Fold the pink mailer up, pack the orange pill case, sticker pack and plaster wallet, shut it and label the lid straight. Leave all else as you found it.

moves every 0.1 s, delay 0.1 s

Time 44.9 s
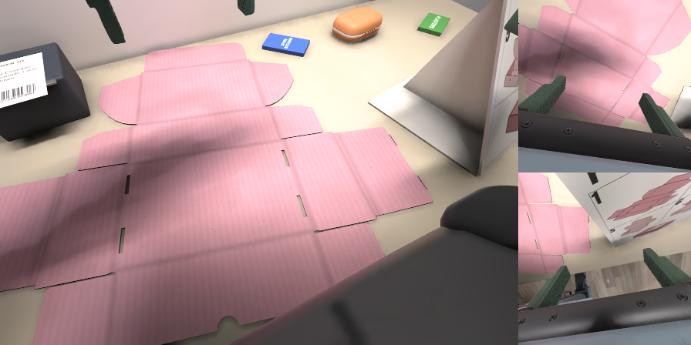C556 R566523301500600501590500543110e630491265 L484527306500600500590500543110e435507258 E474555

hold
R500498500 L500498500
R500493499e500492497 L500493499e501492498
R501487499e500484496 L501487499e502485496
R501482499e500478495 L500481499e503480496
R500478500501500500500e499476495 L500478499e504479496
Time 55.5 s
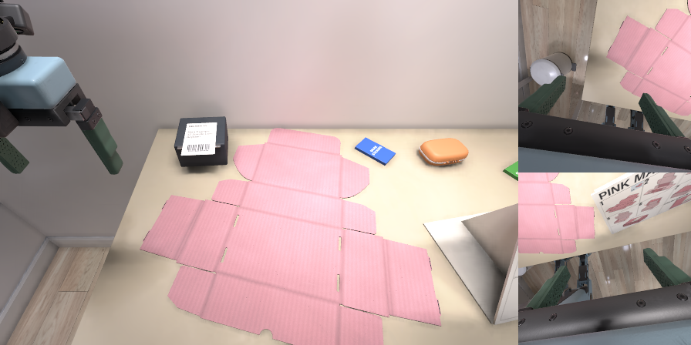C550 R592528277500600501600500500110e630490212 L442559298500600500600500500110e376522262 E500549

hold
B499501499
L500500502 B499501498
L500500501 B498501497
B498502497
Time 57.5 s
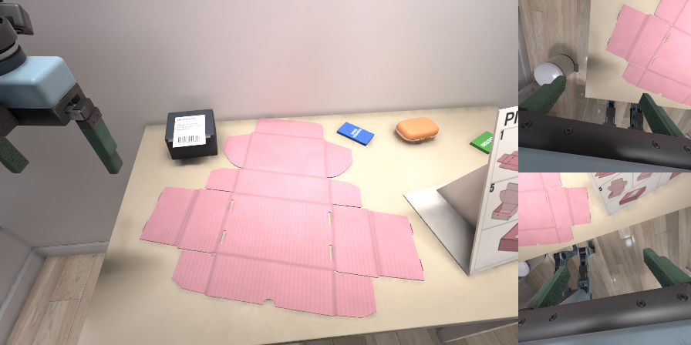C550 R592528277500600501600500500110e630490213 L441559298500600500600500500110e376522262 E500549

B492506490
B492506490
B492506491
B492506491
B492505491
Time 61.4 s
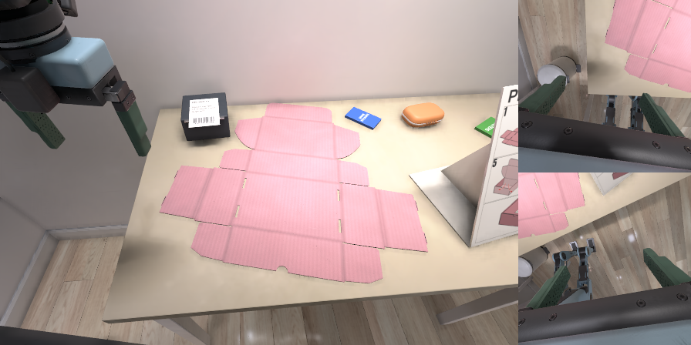C551 R599527263500600501599500485110e626489193 L453559307500600500599500485110e383522282 E509551

E640531
E650534
E651534
E640531
E620527
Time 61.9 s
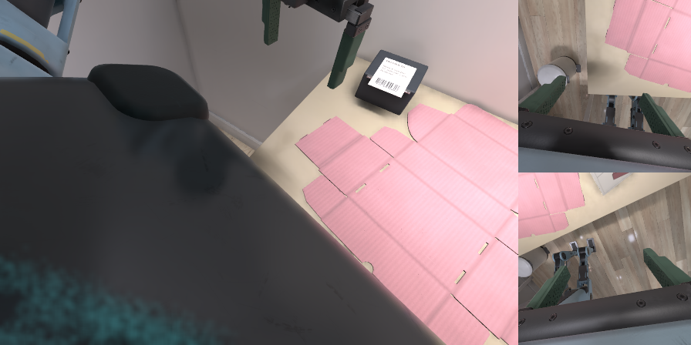C561 R599523187501600501560500420110e569485118 L524554320500600500560500420110e456518351 E553561

E591520
E556513
hold
hold
hold
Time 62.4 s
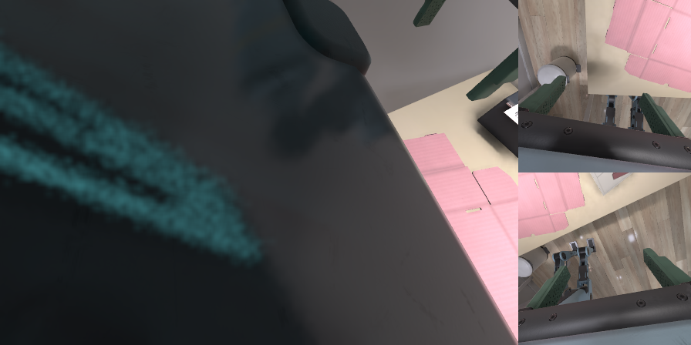C566 R576521155501600500525500403110e522483102 L558553306500600500525500403110e507516361 E576566

hold
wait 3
E489498
E466495
E434491
E402487
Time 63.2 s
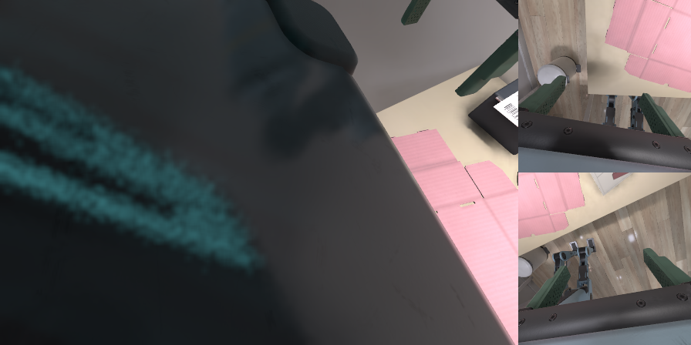C566 R581521160501600500532500405110e531483104 L552553310500600500532500405110e497516360 E571565

E375484
E357481
E348480
E350480
E363482
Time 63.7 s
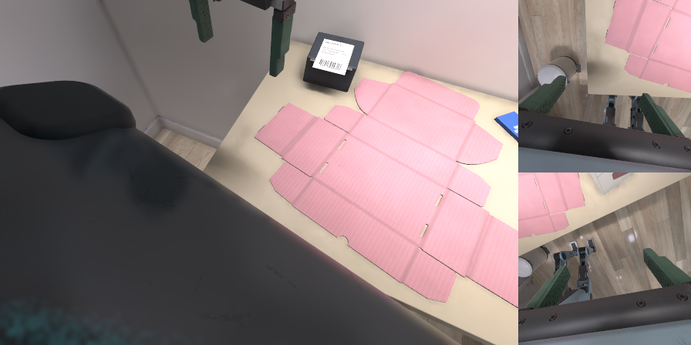C561 R607523227500600501586500449110e606485151 L487555321500600500586500449110e412518324 E531560

E386485
E416489
E450493
hold
hold
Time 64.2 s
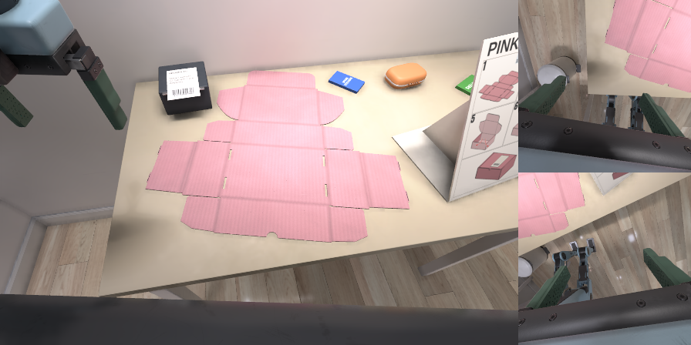C557 R593525278500600501600500498110e630487212 L443556301500600500600500498110e376519266 E501556

hold
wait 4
R501500500
R503501500500501501500
R506503499501503501500
R508505499501504502500
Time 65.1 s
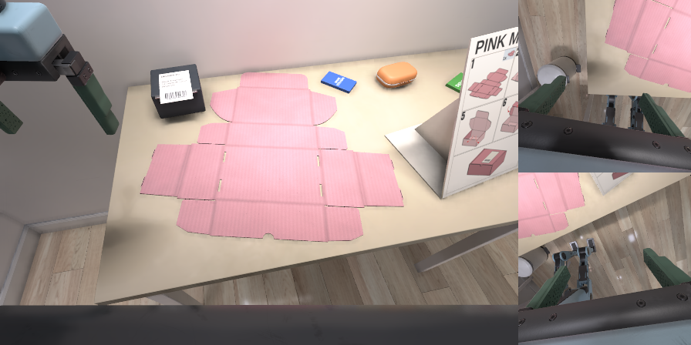C556 R593525279499600501600501500110e630488214 L441556300500600500600500500110e376520264 E500556

R510507498501505502500e506509493
R513509498501506503500e507511491
R514511498501507504500e510515491
R515514498501507504500e512518492
R515517498500508505500e512521493
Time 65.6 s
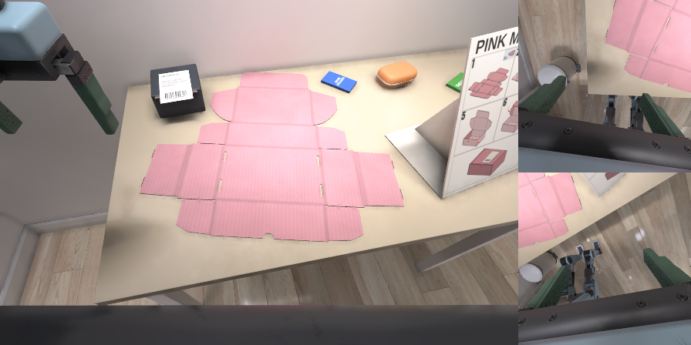C556 R599529278494600503599506489110e635494210 L441556300500600500600500500110e376519264 E500556

R514519499500508506500e512524494
R512522500500508506500
R509525501500508506500
R506527502499507506500
R502528503499505507500e511532503
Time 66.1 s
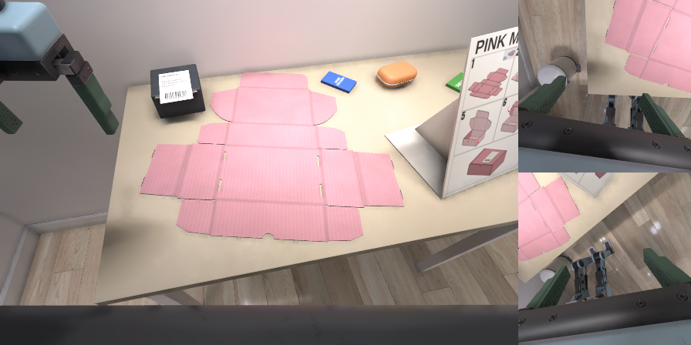C556 R606541278484598505595517474110e642508206 L441556300500600500600500500110e376519264 E500556

R497529505499504507500e511536507
R492531507498504506500e509535512
R487531509498502505500e507533516
R482529510498501505500e505532520
R477527511498500505500e503529523
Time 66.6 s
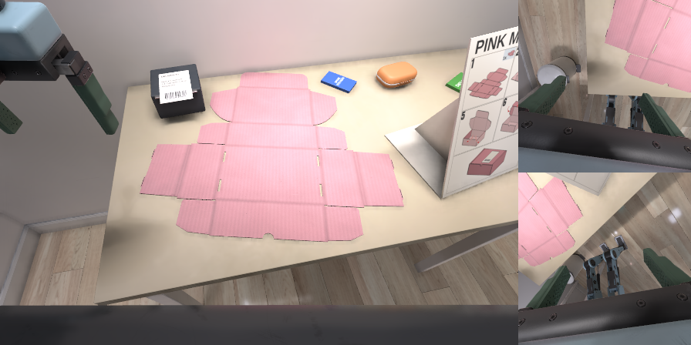C556 R603558282472596504590528467110e647527211 L441556300500600500600500500110e376519264 E500556

R473526512498498504500
R471524512498496502500e498524529 Le500500499
R469521511499496500500e497521531
R467517510500495499500e495514531
R466516508499494499500e492511534
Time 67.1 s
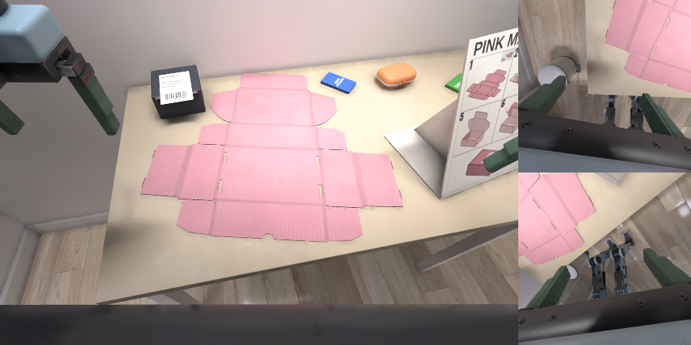C556 R589572288467594499590531469110e647541226 L441557300500600500600500500110e376520264 E500556

R467514508500494498500e490506534
R469513506500494496500e490503532
R471510505501494495500e488499532
R473509504502494495500e488496529
R476508502502494494500e489494526
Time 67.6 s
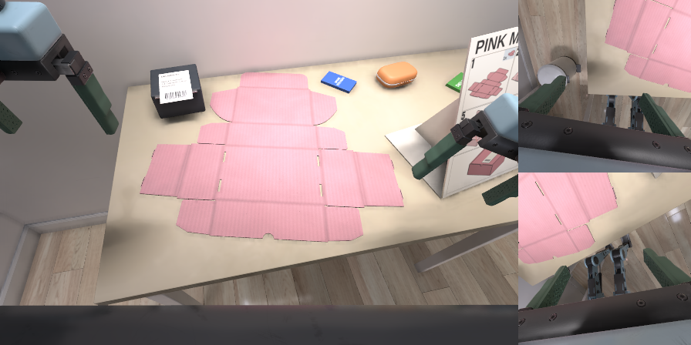C556 R571579292473596496595526480110e642544245 L441556300500600500600500500110e376520264 E500556

R480506501502495494500e489492523
R483505501502495494500e487490522
R485505501502496494500e489490519
R488505501502497495500e491490515
R491504501502497495500e490491514
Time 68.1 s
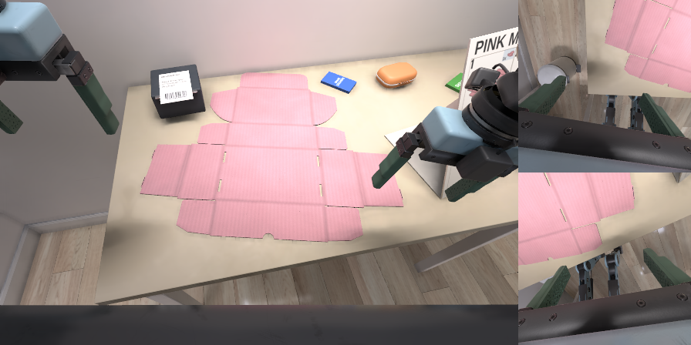C556 R560582293485599497598515490110e635540258 L441556300500600500600500500110e376520264 E500556

R493502501502497496500e492493511
R495502500502497497500e493493508
R497502500501498497500e497494505
R498501500
R499501500500500499500
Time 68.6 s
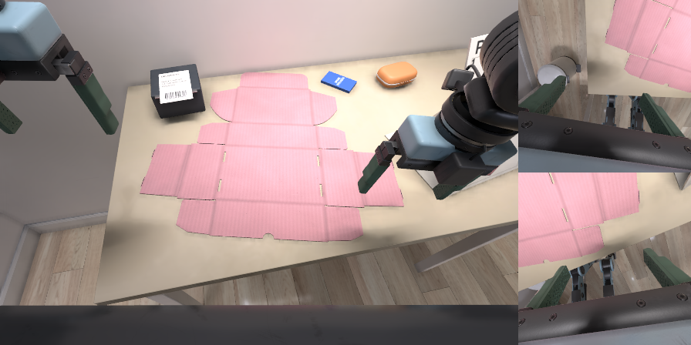C556 R556584294493600500600507495110e631535263 L441556300500600500600500500110e376520264 E500556

hold
hold
R500515499500500500460 L506516499500501499460
R500531499500500501460 L512533499500501498460
R500537500500500501460 L518548499500501498460e502516508
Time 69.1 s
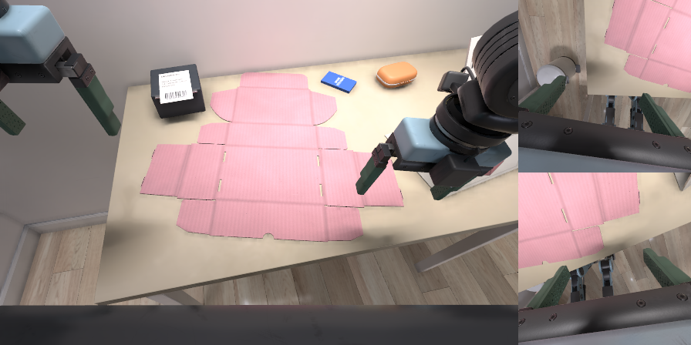C556 R556586294494600500600506495103e631536264 L442559300500600500600500499109e376521265 E500556

R500534500501500500460 L522557498500502498460e505520512
R500521500501500500460 L522560498500502497460e508525513
R500507499500500500460 L522559498500502497460e508525513
R500499500500500500460 L519550498500502497460
R500499500500500500469 L515538498500501498463
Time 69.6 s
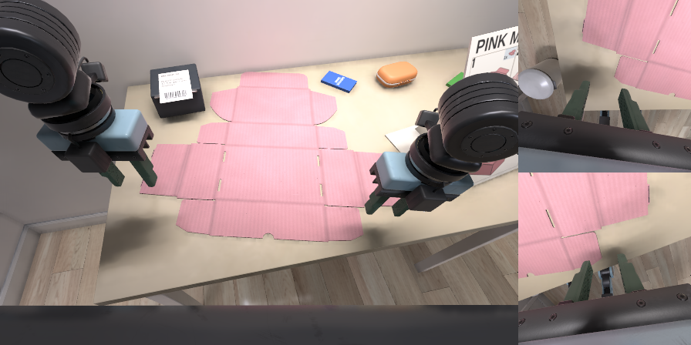C556 R556600294493600501600507495031e631542263 L453589299505600500600495496037e379533271 E500556

L507521499
L502506499
hold
hold
hold
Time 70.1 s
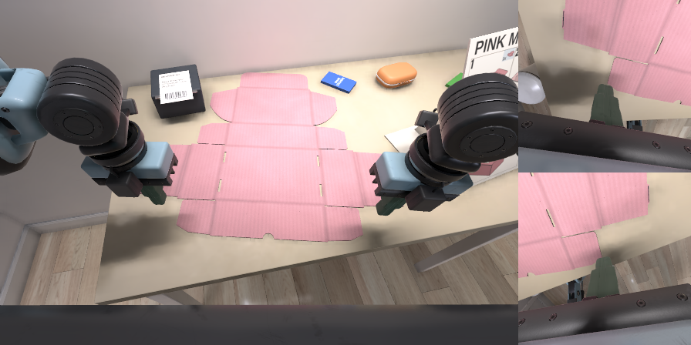C556 R556600294493600501600507495000e631542263 L457600298506600499600494495000e381538274 E500556

hold
R501515506 L500515507
R502530512 L499531512500501499500
R502535511500501500500 L499536511
R502531506e498510502 L500533507e504513503
R501524501 L500526502
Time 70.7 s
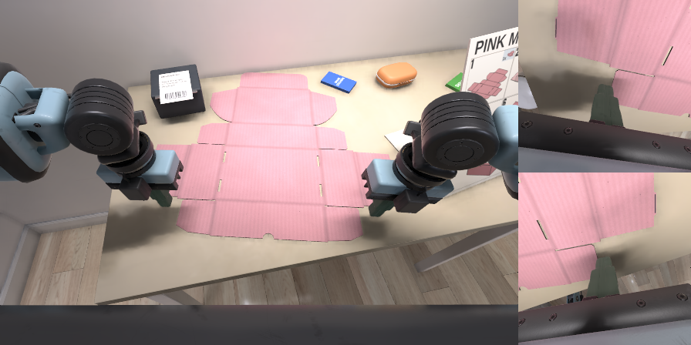C556 R557611297493600500600507494000e630547264 L457611302507600499600493495000e382544274 E500556

R500517500 L500518500
R500509500 L500509500
R500508500
hold
hold
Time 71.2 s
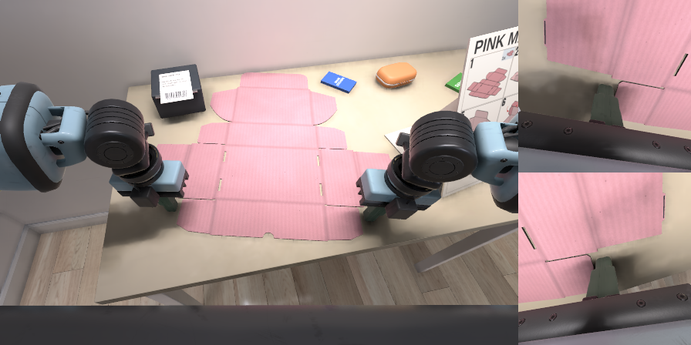C556 R557617299494600501600507494000e629549265 L457617303507600500600493494000e384546276 E500556

R497504499 L503504499
R495501499 L505501499
R493500499 L507501498
R493500499 L507501498
R495500500 L506501498
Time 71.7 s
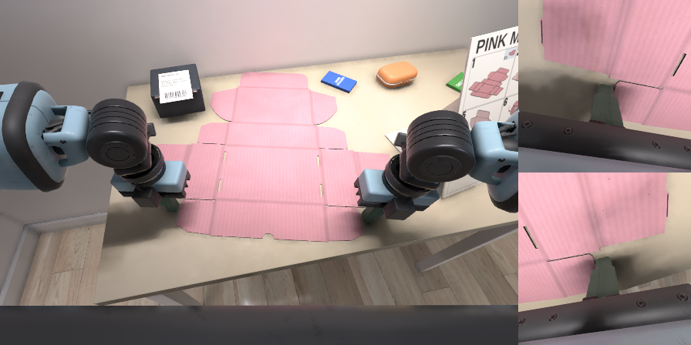C556 R556616298494600501600506494000e628549266 L458617302506600500600494495000e384546276 E500556

hold
hold
R498496500 L503496499
R496491500 L503491499
R494485500 L505486500
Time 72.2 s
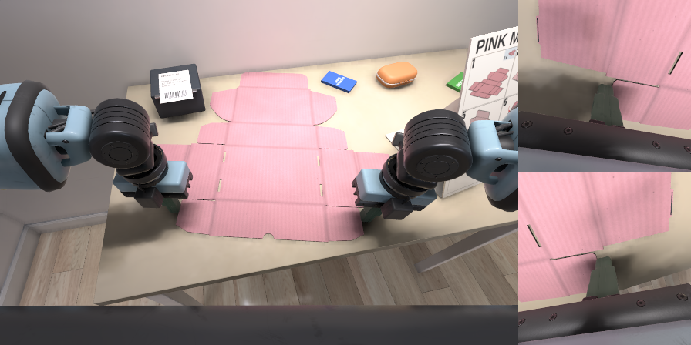C556 R555615298494600501600506494000e628549266 L459616302506600500600494495000e385546276 E500556

R493482500 L506483500
R490481501 L510481499
R488482501 L513481499
R485483501 L516483499e510489508
R482484501 L518484499
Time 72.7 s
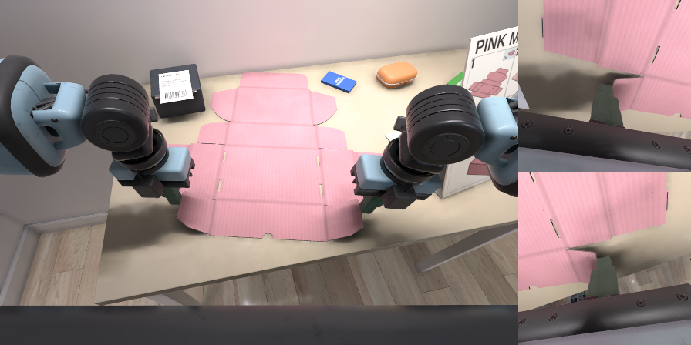C556 R551606298494600501600506494000e626546269 L462607302506600500600494495000e386543278 E500556

R480488502500499502500 L520488499
R479491502500500504500 L522492499500500496500
R477495502501500510500 L523496499499500490500
R476499502501500516500e505505495 L523499499499500485500
R478503502501500517500 L523503499499500483500
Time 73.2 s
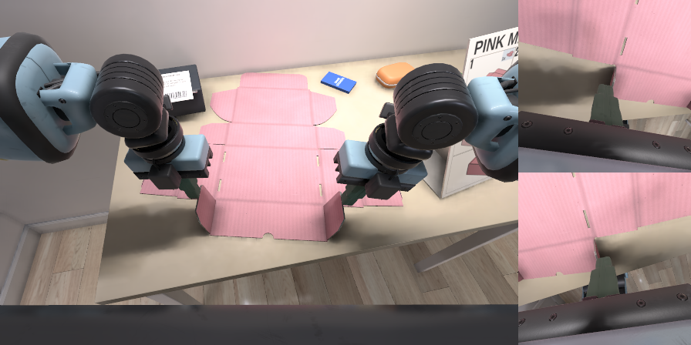C556 R540600299484599501598517494000e622544274 L473601302516599499599484495000e391540282 E500556

R479506501501500517500 L522507499499500483500
R480508501501500516500 L520509499499500484500
R482510501500500513500 L518511499499500487500
R485512501 L515513499
R488514501499500500500 L512515499499500500500
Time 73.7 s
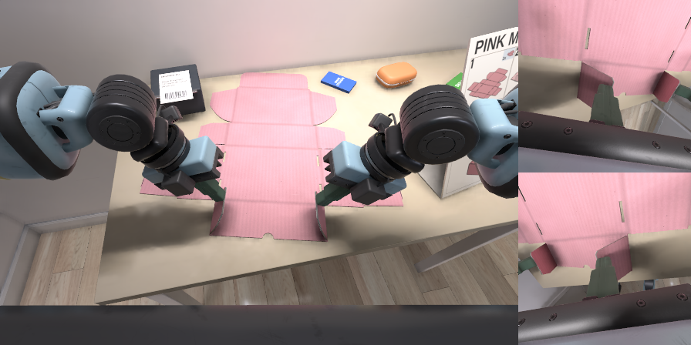C556 R529602299457590503590543495000e625550269 L484603301543590498590457495000e388548278 E500556

R489515501500500496500 L511515499500500503500e515502510
R492517500500500494500 L508516499500500505500
R493516500500500494500 L507515500500500506500
R493514500500500495500 L507514500500500506500
R495511500 L505511500
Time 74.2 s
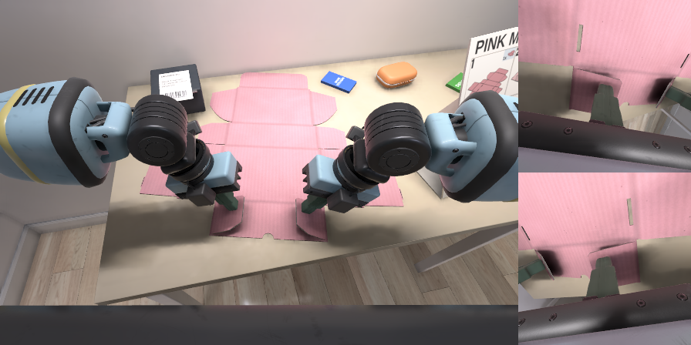C556 R524611300464593503593536495000e618554275 L490612301536593498593464495000e395551283 E500556

R497508500 L503508500
L501505500
hold
R500501500
hold
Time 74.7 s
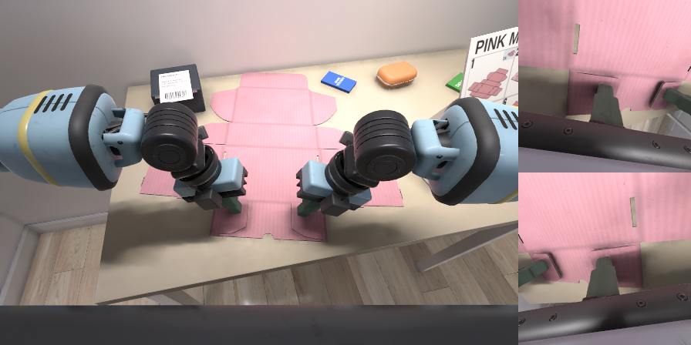C556 R523613300466594503594535495000e616555277 L491614301534594498594466495000e398553284 E500556

hold
R500500500
hold
R500502500 L500502500
R499503499 L500503499
R497502495499501500500 L497503496500501500500
R494502489499502500500e496499503 L494503491500502500500
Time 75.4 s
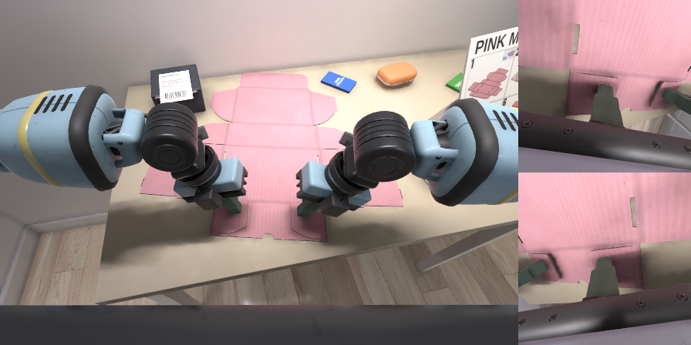C556 R523614300465594503594535495000e616556277 L491615301534594498594466495000e398553284 E500556

R490502484500503500500 L491503487500503500500
R488502480500503500500 L488503484499504500500
R487502479499504500500 L488503483499504501500
R488501480499504500500 L488503484500503501500
R490501482499503500500 L490503486500503500500
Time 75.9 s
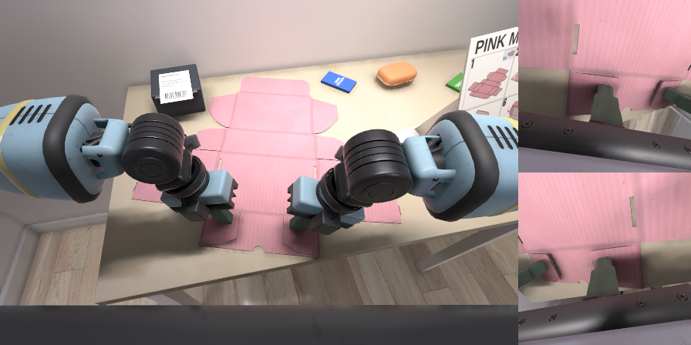C556 R518614292466594505593534489000e613557278 L486615294534594496593466489000e393553281 E500556

R492501486500502500500 L492503490499503500500
R495501492 L495503494
hold
hold
R506488498499500499500 L492489500500500502500e496489499
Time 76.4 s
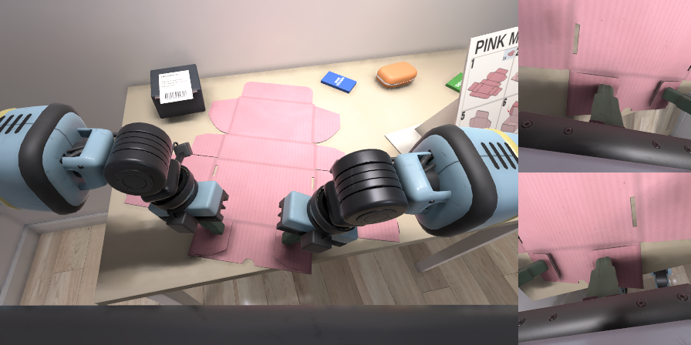C556 R514614286466594506593534486000e610559280 L483615290534594495593465486000e389553278 E500556

R515474497499500497500 L485475501500500504500e491479497
R525462497499500494500 L476462504501500506500e489471494
R531458497498500491500 L469457506501500509500
R534464503498500489500 L468463513501500510500
R534475512499500490500 L472475522501500510500
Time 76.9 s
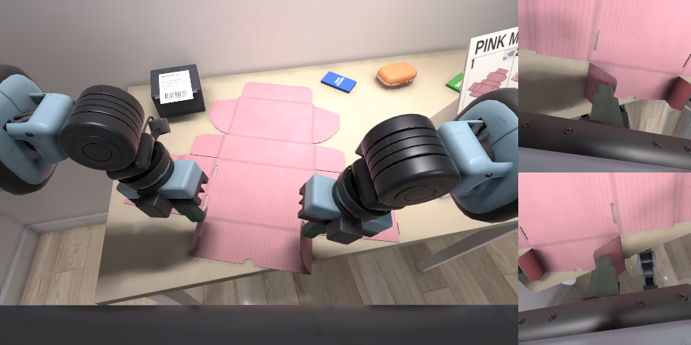C556 R524599284474596504595526485000e616548278 L473600291526597496595474485000e384542276 E500556

R531494529499500493500e513488490 L480495537501500508500
R527511543499500495500e506499494 L488511549501500505500
R525519549499500496500e503505497 L491519554500500504500
R525520550500500496500e501506499 L492519555500500503500
R525519550500500497500e497506502 L492519555501500503500
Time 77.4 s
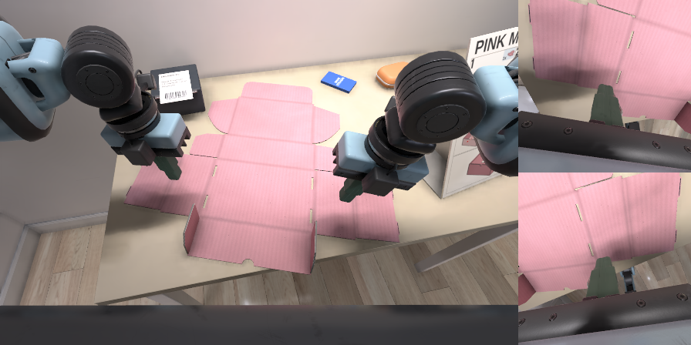C556 R541597301486599502598514485000e621543274 L463598312513599497598487485000e387539278 E500556

R524520550500500497500e494506505 L492520555501500503500
R524521549500500496500e490506508 L492521554501500503500
R522522545500500496500e488507509 L493522550502500503500
R514522530 L495523533
R506522514 L498523514501500501500
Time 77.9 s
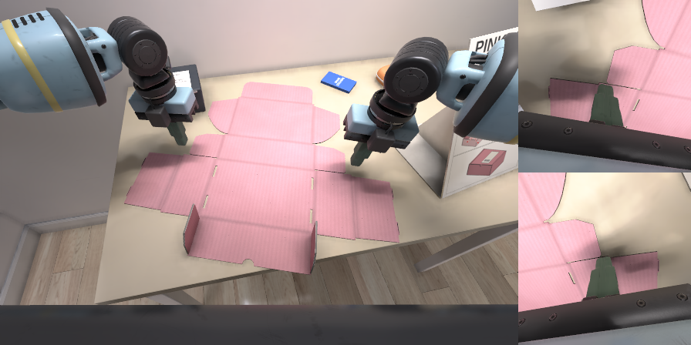C556 R554608327493600500599507485000e617547277 L458609342508600498599492485000e401544287 E500556

R501519504 L500520504
R500515501 L500515501
R500509500 L500509501
R500504500
hold
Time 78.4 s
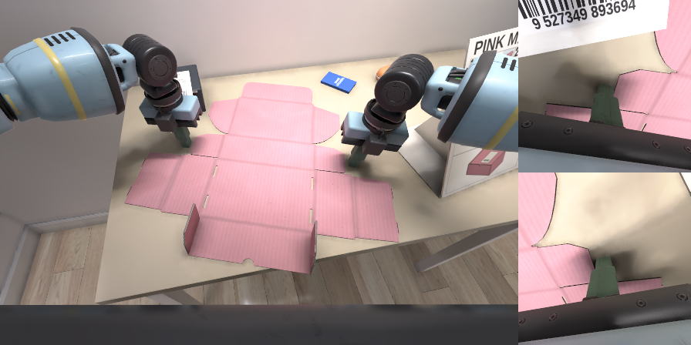C556 R556617332493600501599507485000e615551279 L457618346507600499599493485000e405549289 E500556

hold
R497502500500500500500 L503503500
R495500500 L505501499
R492500501 L507501498
R493500501 L507501498
R496500500 L506501499
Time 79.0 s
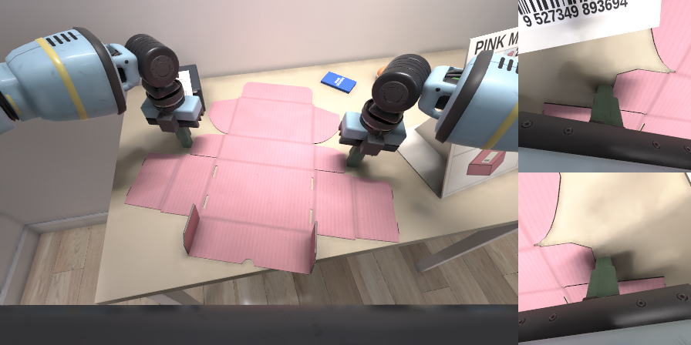C556 R554616331494600501599507485000e614551279 L458617345506600499599494485000e405548289 E500556

R497500500
L504501499
hold
R497499500 L504500499
R497495500 L504497499
R496490501 L504492499
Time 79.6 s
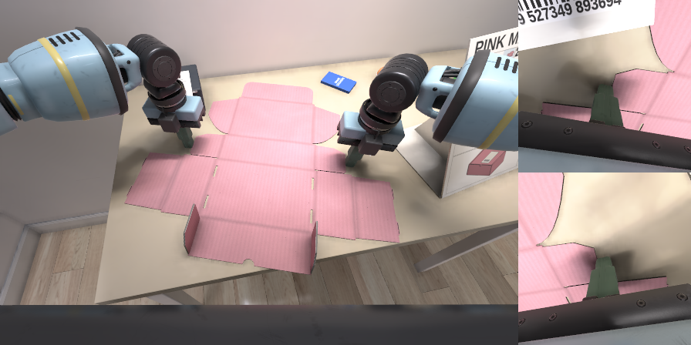C556 R554616331494600501599506484000e614551279 L459617345506600499599494485000e406548289 E500556

R495485501 L505485499
R493483501 L507482499
R490482501 L510481498e502488502
R487481502e494489506 L512482498
R484482502 L515483497
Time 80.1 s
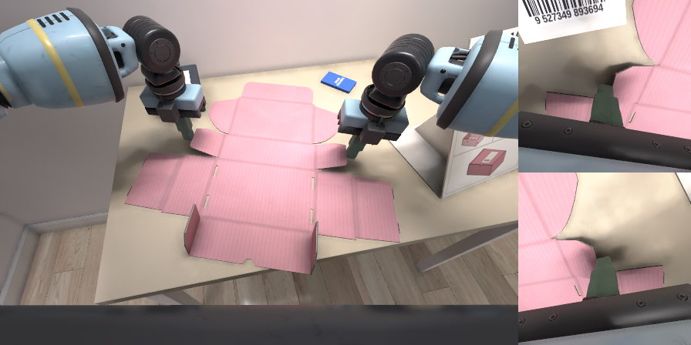C556 R552608332494600501599506484000e613548280 L461609345506600499599494485000e406544289 E500556

R482484503 L518485497
R480488503500500502500 L521488497500500498500
R478491503501500504500 L522491497499500496500
R477495503501500509500 L523496496498501491500
R477499503502500515500 L524499496498500485500
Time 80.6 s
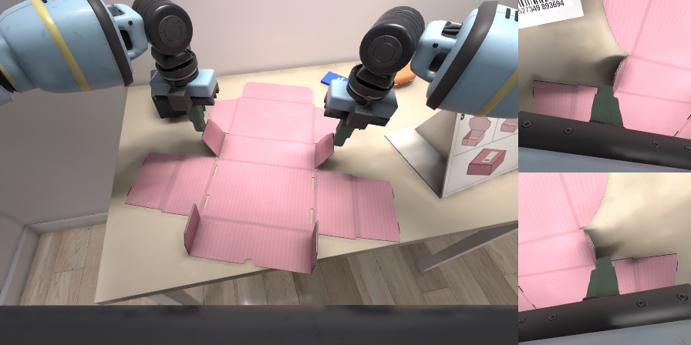C556 R542600333490599502598510485000e608544284 L471601343510599498598490485000e410541291 E500556

R478502503503500517500 L523503496497500483500
R479505503502500517500 L522507496497500483500
R479508503502500516500 L520510497497500484500
R481511503502500513500 L518512497497500487500e498514497
R484512502501500507500 L515514497
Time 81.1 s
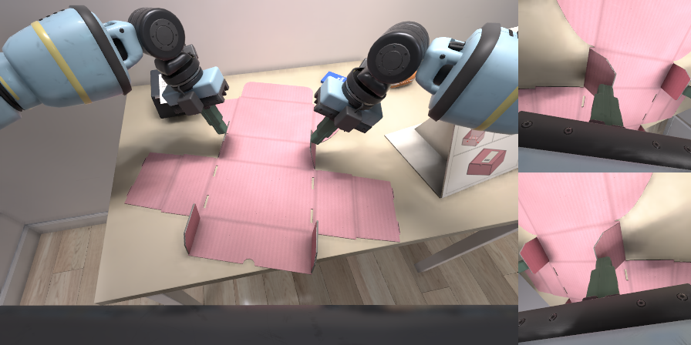C556 R531600335461592507591540486000e611551281 L483602342540592494590460486000e407548290 E500556

R487514502499500501500e491504505 L512515498499500500500
R490516501499500496500 L511514499501500503500
R492516501499500494500 L507516498501500506500
R493516501499500494500 L507517498501500506500
R493514501500500495500 L507515499501500505500
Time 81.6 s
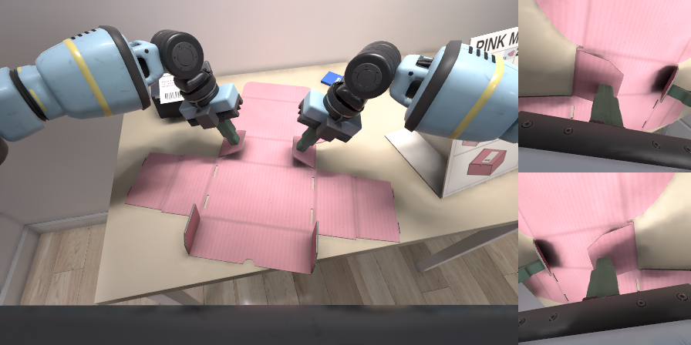C556 R525608336463593506591538486000e606554284 L488610340537593494592462486000e412551291 E500556

R495512500500500497500 L506511499
R497509500 L503508500500500501500
R498505500
hold
hold
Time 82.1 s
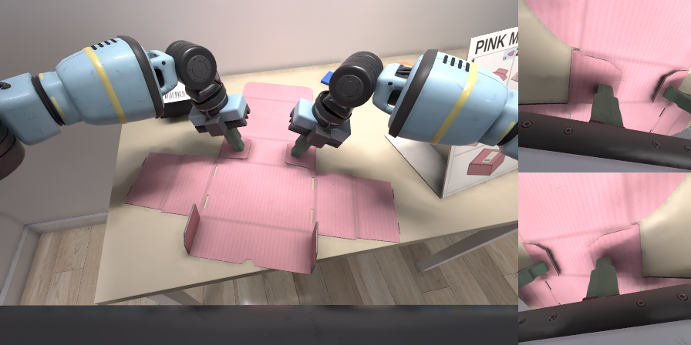C556 R522613336466594506593534486000e602556286 L490614340534594495593466486000e415553292 E500556

R508486499500500499500 L493486501500500501500
R518471498499500497500 L485471502501500504500
R528459496499500493500e514472497 L474459504502500508500
R536457493498500489500e514468496 L464457504501500511500
R541467486498500489500e520475490 L457467500501500510500
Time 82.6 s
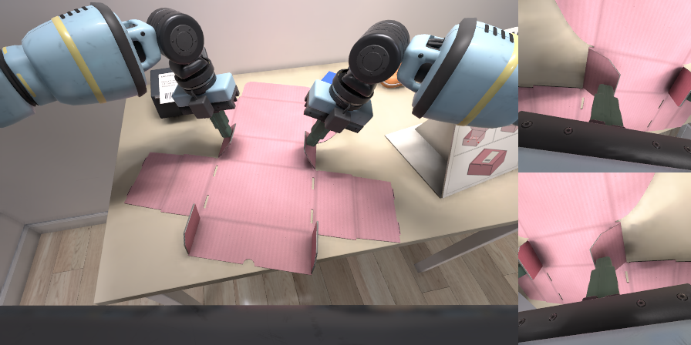C556 R532599335473596505595527485000e606549284 L482601341526597496595474485000e412546291 E500556

R542484478498500491500e526486483 L453485492501500509500e470483488
R544503470498500493500e533497475 L449504484501500507500e463494483
R544516464499500495500e537503469 L448516479501500505500e458502476
R544523460499500496500 L447523475500500504500e459507474
R544523459499499496500 L446523475500500504500e461507471
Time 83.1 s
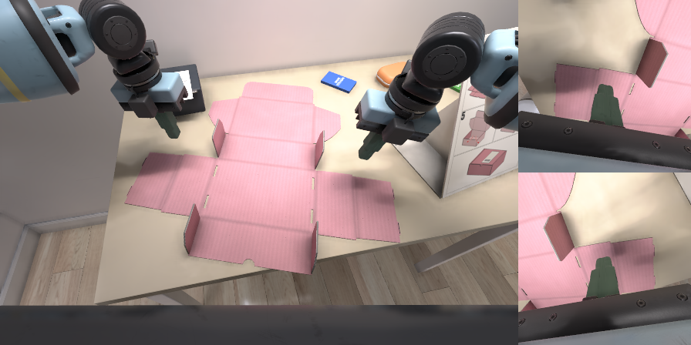C556 R556598319487599503598513484000e622542273 L455599334512599499598488485000e394539283 E500556

R543522460499499496500 L447523476500500504500e463506469
R540524462499500497500 L450524477500500503500e468506470
R528524474499500498500 L466524484500500502500
R514524487 L483523493
R505522496499500499500 L494522498
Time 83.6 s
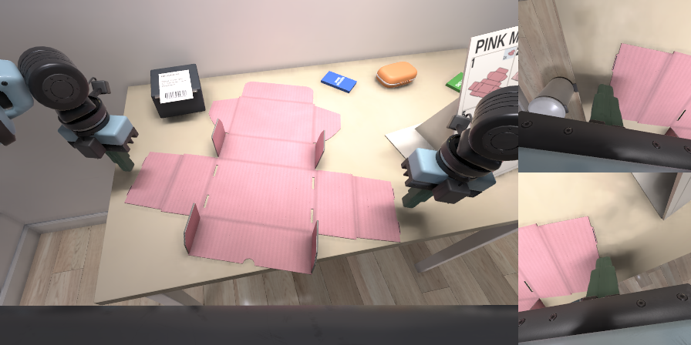C556 R575611302493600502599508485000e638545253 L431612323507600499599493485000e376543268 E500556

R501517500 L498518500
R500509500 L500509500
R500503500
L501504500
hold
hold
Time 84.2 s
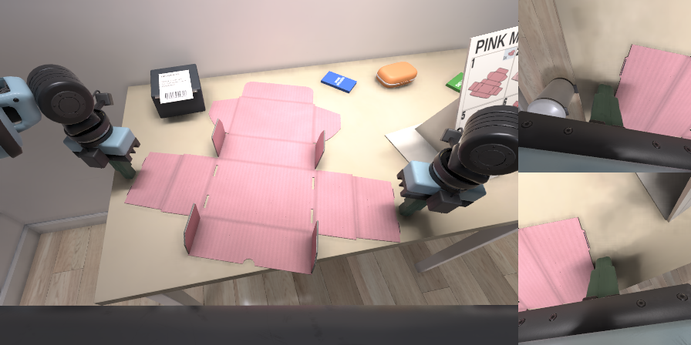C556 R576616301493600502599507485000e638548252 L430617323507600500599493485000e376545267 E500556

R497501500 L503502499
R495501501 L505501499
R493501501 L508501498
R493501501 L509501498
R495501501 L506501499
hold
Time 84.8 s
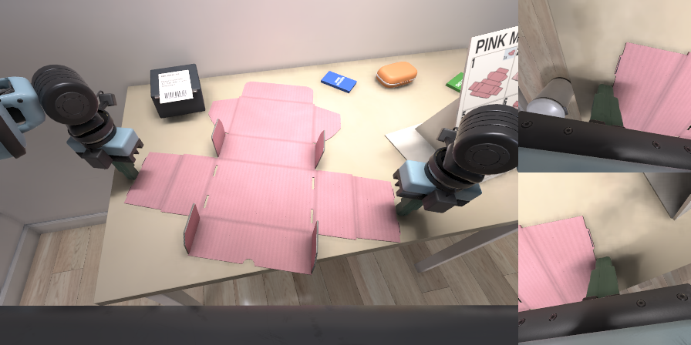C556 R574616301494600501599506485000e637548253 L432617322506600499599494485000e376545268 E500556

hold
R497496501 L503496500
R496490501 L504491500
R494484501 L506484500
R492481501 L508480499
R489479502 L511479498
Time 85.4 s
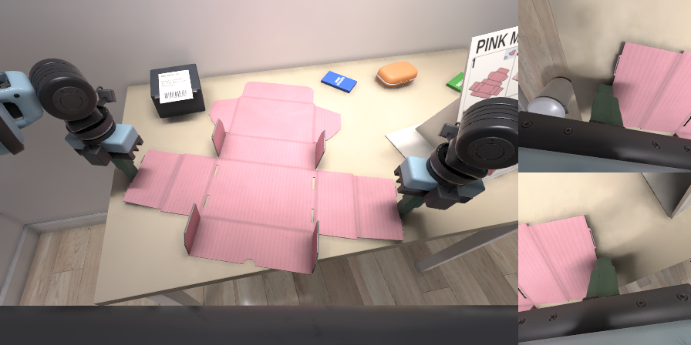C556 R574613301494600501599506484000e637547254 L432613322506600499599494485000e376544268 E500556

R486479503e495491509 L514479498
R482480503e494492511 L518481498
R480482504501500503500e492495512 L521483497499501498500
R477487504502500508500e497498505 L523487497499501492500
R475491504502500514500e503500497 L525491496498500486500
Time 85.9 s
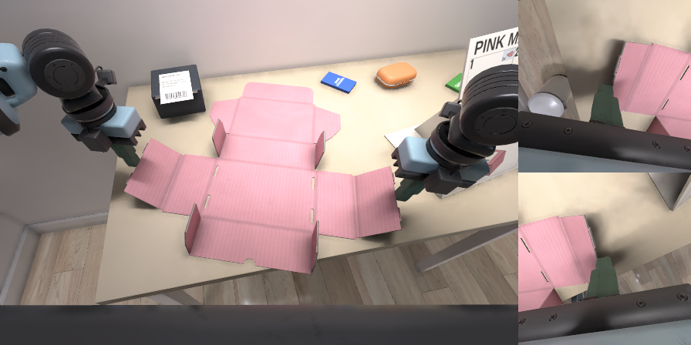C556 R567602302493600501599507484000e634544258 L439603321507600499599493485000e378541271 E500556

R475495504503500518500 L526496496497500482500
R475499504503500519500 L525500496497501481500
R476502504502500519500 L524503496497500481500e496510495
R477505504502500519500 L523506496496500482500
R480507503503500518500 L520508497496500482500
